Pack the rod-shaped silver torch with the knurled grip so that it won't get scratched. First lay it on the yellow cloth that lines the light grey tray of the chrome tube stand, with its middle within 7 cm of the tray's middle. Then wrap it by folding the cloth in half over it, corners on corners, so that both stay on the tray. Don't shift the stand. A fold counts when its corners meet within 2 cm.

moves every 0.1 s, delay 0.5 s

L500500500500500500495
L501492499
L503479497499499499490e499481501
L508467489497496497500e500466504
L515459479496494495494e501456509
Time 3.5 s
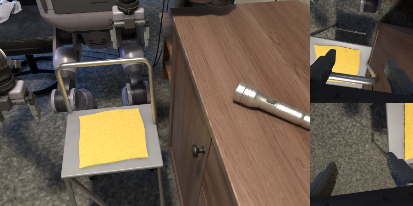C546 R402660387500600499599500514094e347611434 L481638452500600500599500514094e550598467

L523458469494491494500e502453515
L529462461492489493495e501457517
L534467456490487492500e499468514
L536471453488486492495e498476511
L537475452487486493500e497481509
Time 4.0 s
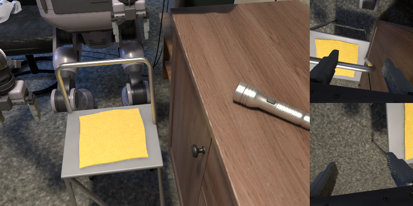C546 R402660387500600499599500514094e347611434 L485626447504600497598497519079e550586469

L539477451486486493495e497487505
L539479451485486493500e497493501
L540479451485486494495e496496498
L541480451484486495500e496498497
L541481451483486496500
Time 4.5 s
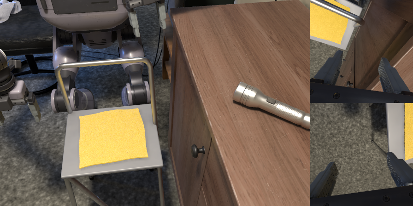C546 R402660387500600499599500514094e347612434 L503608425519596482590490543069e549569476

L541482451482486496500
L542483452482487497500
L543485452481488498500
L543488452481489498500e493505490
L541494453482490499500e490505487
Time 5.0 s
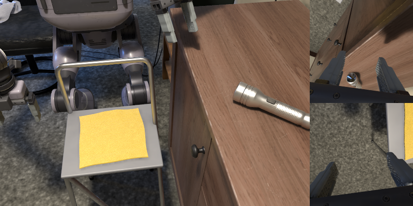C546 R402660387500600499599500514094e347611434 L525597400535587465574497567059e547567475

L540500455484491500500
L534508462488494500500
L526513470492497500500
L514512481
L505507491
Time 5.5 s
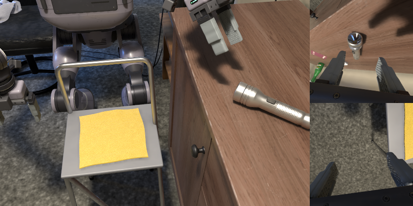C546 R402660387500600499599500514094e347611434 L549590375548571449558518580059e543569469

L500503497499500499500
hold
hold
hold
hold
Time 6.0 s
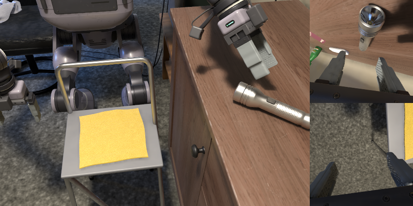C546 R402660387500600499599500514094e347611434 L561594363552565444552527581059e539574463

L504511495501499499497
L508522490502498498500
L510529486503497498500
L512528485502498498500
L511525486501499498500
L510520488500500499460
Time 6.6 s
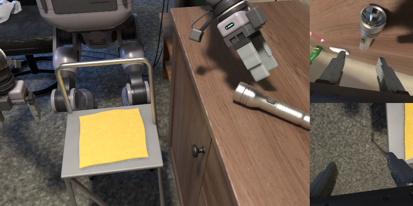C546 R402660387500600499599500514094e347611434 L561594363553564444552528581059e538575462

L505512493500500500460
L501506497500500500472
hold
hold
hold
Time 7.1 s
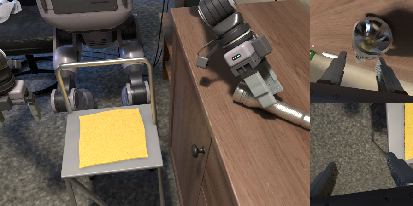C546 R402660387500600499599500514094e347611434 L567608356557564449550523584042e530584455

L498503507501499500500
L495501517502498500500
L493499529503497499500e531484522
L490497537503496499500e531483524
L489497542503494499500
L489498542504494499500
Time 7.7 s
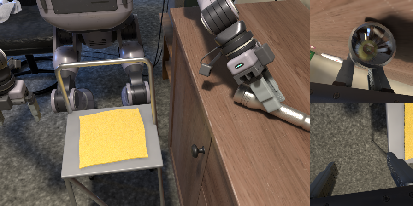C546 R402660387500600499599500514094e347612434 L568609355557564448550523583028e530584455

L489500541504495498500
L490502538504495498500
L492504531503496499500e510495512
L494507522503497500520e506496508
L497507513503498500500
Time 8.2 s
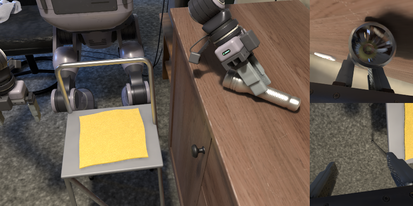C546 R402660387500600499599500514094e347612434 L563608372562565455545518588028e545578467

hold
hold
hold
hold
L500500500500500501500
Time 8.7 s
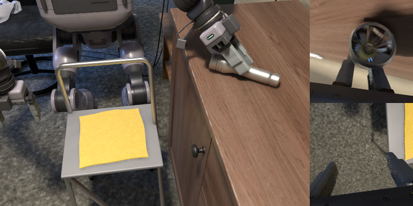C546 R402660387500600499599500514094e347611434 L558608387566565462539513591028e550575473

L501502499503501507500
L503503498507502514500
L505504497510502521500
L505505497511503525500
L506505497511503525500
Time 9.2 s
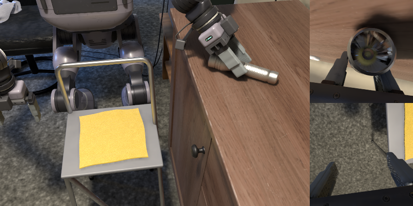C546 R402660387500600499599500514094e347612434 L558610387566566464539512591048e550576473

L506504497510503522500
L504504497506502515500
L502503498503501508460
L502503499501501503460
L502503499500500500460
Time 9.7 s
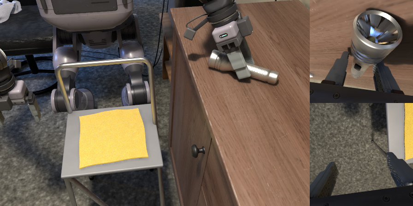C546 R402660387500600499599500514094e347612434 L560612386538588473538511592048e549578470

hold
hold
L501501500500500500469
hold
hold
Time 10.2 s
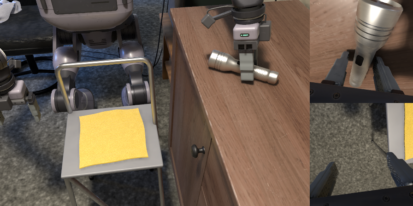C546 R402660387500600499599500514094e347612434 L560613386518596480539512591048e545579466

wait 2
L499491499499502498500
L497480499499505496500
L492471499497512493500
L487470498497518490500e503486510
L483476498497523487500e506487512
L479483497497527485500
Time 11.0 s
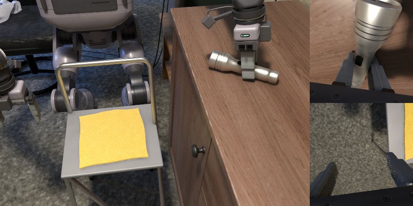C546 R402660387500600499599500514094e347612434 L561613386519596480539512591029e545578466

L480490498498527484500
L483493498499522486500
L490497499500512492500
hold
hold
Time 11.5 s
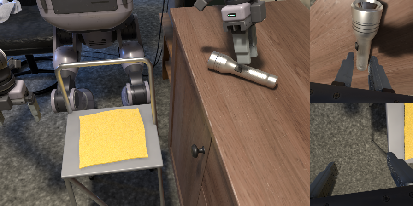C546 R402660387500600499599500514094e347612434 L555600384528591468566506575006e547572471

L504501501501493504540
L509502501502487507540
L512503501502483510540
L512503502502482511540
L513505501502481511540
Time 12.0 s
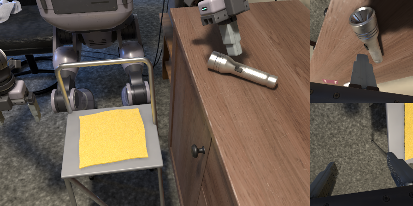C546 R402660387500600499599500514094e347611434 L549598384532585459583495555000e548572473

L513509500503481510528
L513518497503485508500
L512525495501490506500
L510527494500495503500
L507522495
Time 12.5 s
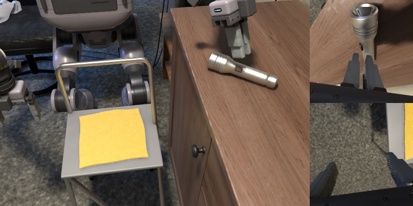C546 R402660387500600499599500514094e347611434 L554599385528591470566504575040e544573468

L503514496
L502508498500500500460
L501502499500500500460
L500500500500500500460
hold
